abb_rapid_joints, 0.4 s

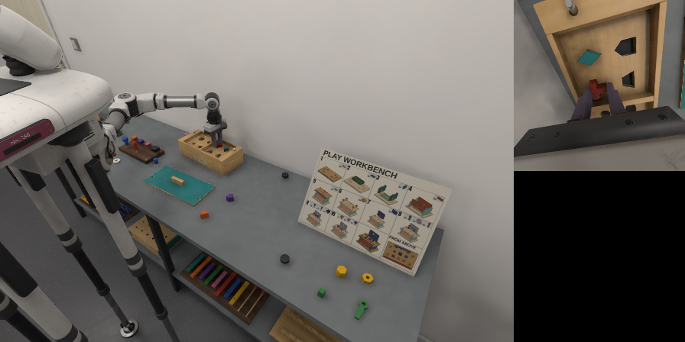R joints -28 94 94 90 86 86 46, 772 -166 908, 0 0 -100, -95 32 0, 27. Torso joints 655. Base. Camera -287 -790 1651, 74 29 -61, 35 -94 -3
MoveAbsJ [-27.6,93.8,94.4,90.2,86.1,85.6,46.3], vmax, fine, tool0;
g_MoveTo 26.8;
Set_torso [654.6];
Set_base [0.0,0.0,0.0];

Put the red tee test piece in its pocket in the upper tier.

MoveAbsJ [-27.6,93.6,94.5,90.3,86.3,85.4,46.2], vmax, fine, tool0;
g_MoveTo 41.8;
